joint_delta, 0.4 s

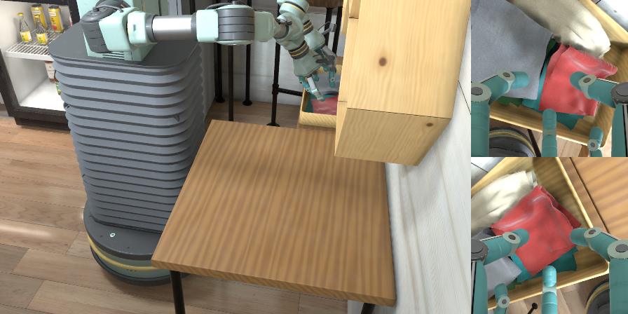R joints 100 7 -115 85 -129 67 41, 636 24 104, 52 9 -85, -73 -48 -49, 54, tips 0 -35 147, 30 18 147, -30 17 147. L joints 91 35 -99 98 -140 75 20, 637 153 106, 52 -9 -85, 73 -48 50, 54, tips 0 35 147, 30 -17 147, -30 -18 147. Torso joints 268. Base. Camera 626 -1296 846, -16 77 -62, 98 20 0

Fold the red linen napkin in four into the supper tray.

R527504510540551541480510t500495500i505502500m496503500 L532528492547546551473510t500505500i505497500m497498500 B500500500
